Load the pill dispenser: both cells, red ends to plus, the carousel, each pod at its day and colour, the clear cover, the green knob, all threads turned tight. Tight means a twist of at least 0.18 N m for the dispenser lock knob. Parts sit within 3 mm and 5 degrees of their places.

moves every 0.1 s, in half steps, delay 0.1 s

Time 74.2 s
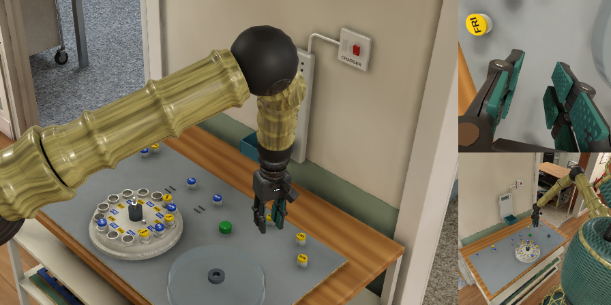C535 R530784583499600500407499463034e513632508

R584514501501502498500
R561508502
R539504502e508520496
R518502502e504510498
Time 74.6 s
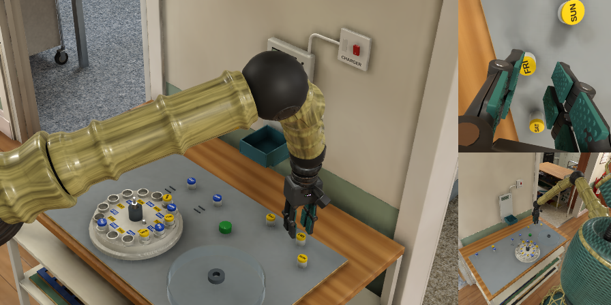C535 R547786583499600500407499464034e517642504

R506500502e502504501
R499498502e499498502
Re499498502
hold
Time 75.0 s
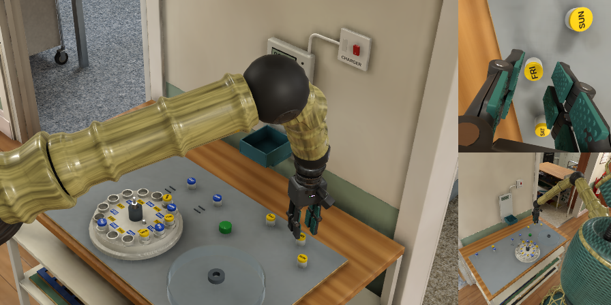C535 R548787583500600500407500464034e518643504

hold
R497498501
R496498502
hold
R499498502
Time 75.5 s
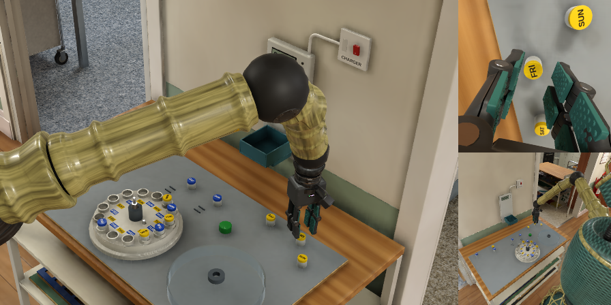C535 R548787583500600501407500464034e518643504

hold
hold
R499514502
R501526503
R501532503
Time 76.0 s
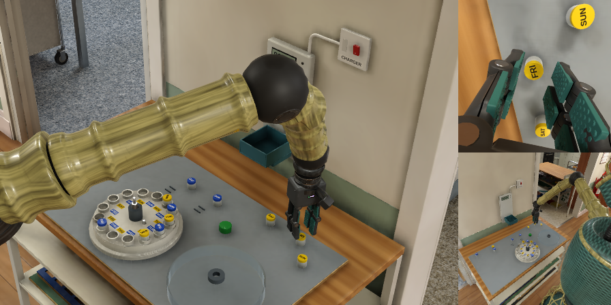C535 R548789584500600500407500464034e518643505

R502528501
R500518500
R497510501500500500482
R497504501e502506497
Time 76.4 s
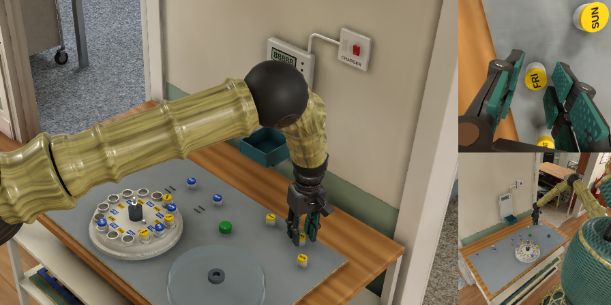C535 R548794584500600500407500464033e518647507

Re502504497
hold
R500496500
R500484500
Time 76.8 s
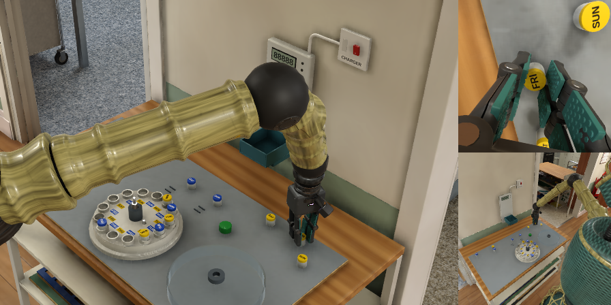C535 R548794584500600500407500464021e519648507

R496470499
R480460501
R459456504498502499500
R428462507e482450509
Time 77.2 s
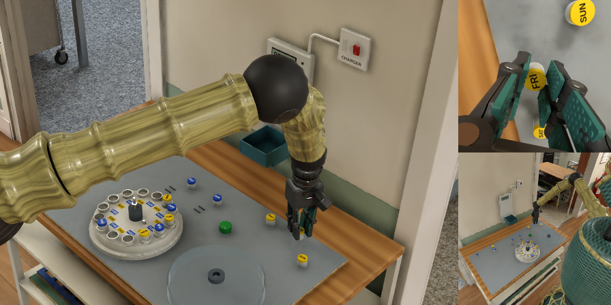C535 R546788584500600501407500464021e518644506

R405470508500504500500
R390472510500504500500
R381472509499506502500
R378472509499506502500e457440543
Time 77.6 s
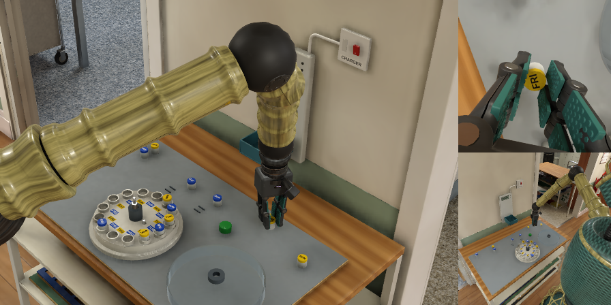C535 R525781586501600501406501467021e512631510

R376470508499508502500e451440544
R378470509499508502500e445442550
R378470509499506502500e440444554
R378472509499506502500e436446556
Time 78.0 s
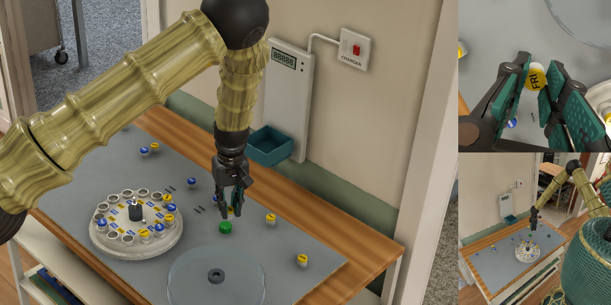C535 R499775587500600500404501472021e501618521

R377472511499508502500e429450559
R377470511499508502500e422450558
R378470510500506500500e416452557
R377474511500506500500
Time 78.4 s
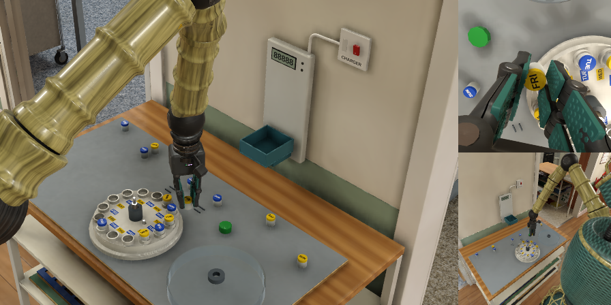C535 R472769589500600500403500477021e484606534

R375480510499506502500
R378486510499506502500
R381494509501508503500
R391498508502506501500
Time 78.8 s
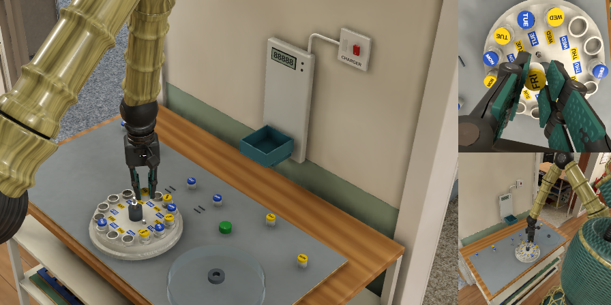C535 R446765591501600500402501482021e462596548

R403504507500504500500
R421518507499504502500
R435534504
R448546506502502501500
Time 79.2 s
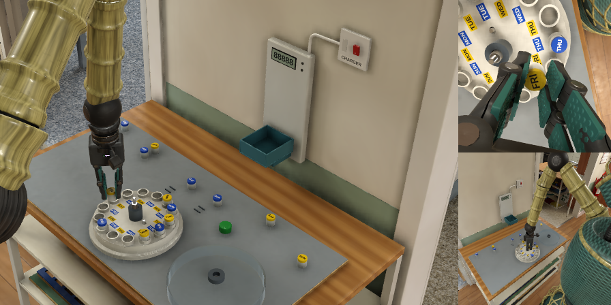C535 R426768592500600500401500486021e441594559

R455552506
R469548503
R487536501
R498518499
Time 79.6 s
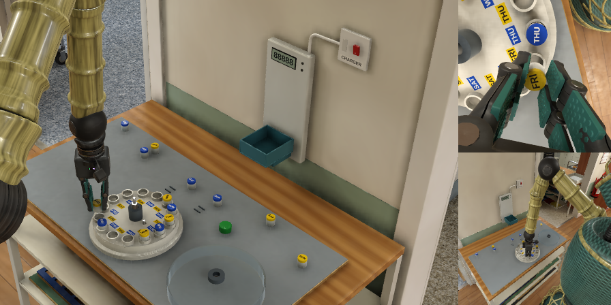C535 R418778593500600500401500486021e427602571

hold
hold
hold
R502508501
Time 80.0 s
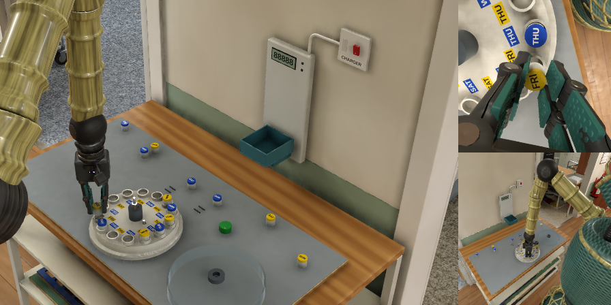C535 R418780593500600500401500487021e424604573

R503518499
R501522498
R500520500500502500500
R500514500
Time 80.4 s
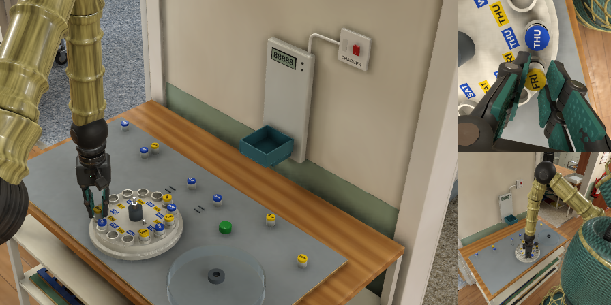C535 R418783593500600500401500487021e423606576

R500508500500500500513
hold
hold
hold
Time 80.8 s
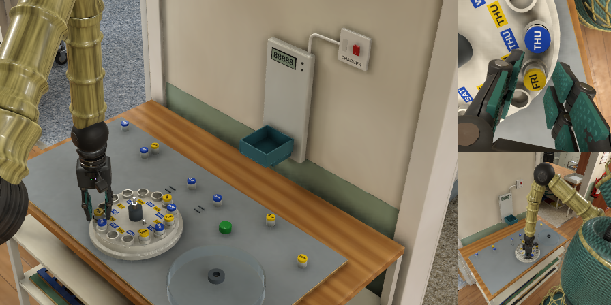C535 R418785593500600500401500487034e423608577

R500498500
R500486500
R499472502
R499464516500498500500e541476472
R501468534500496500500
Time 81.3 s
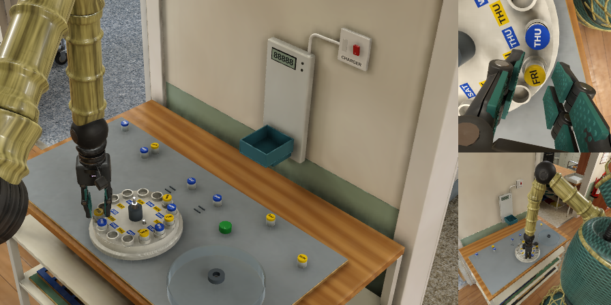C535 R418782593500600500401500487034e424605575

R504482563500490500500
R502498586500482500500
R501506607500470500500
R501508616500460500500
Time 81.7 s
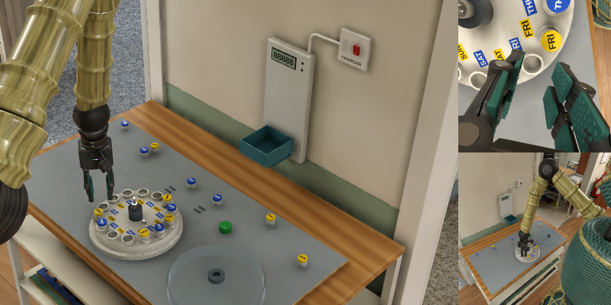C535 R418778606500600500402500479034e437606571

R502510622500456500500
R501510624502454501500
R501512624502454501500e549586521
R501512624502454501500e535588523
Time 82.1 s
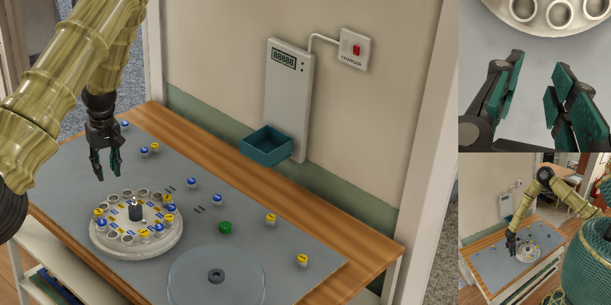C535 R419780632500600499414500450034e452622574

R501512624503454499500e520590528
R501510624503454499500
R500510625503454499500
R498512624503454499500
